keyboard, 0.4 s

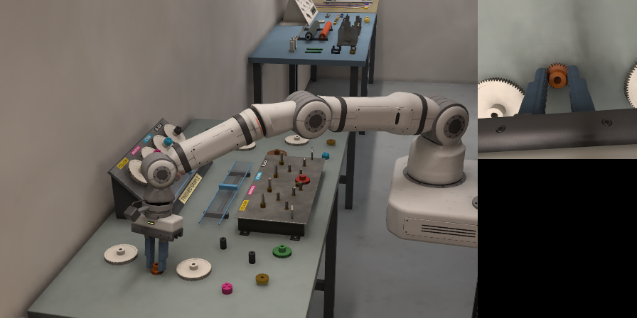R -217 800 1216, -9 98 -18, -89 0 46, 22. Base. Camera 823, -1 41 91, 100 3 0

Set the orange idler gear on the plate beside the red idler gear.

> r4 x21
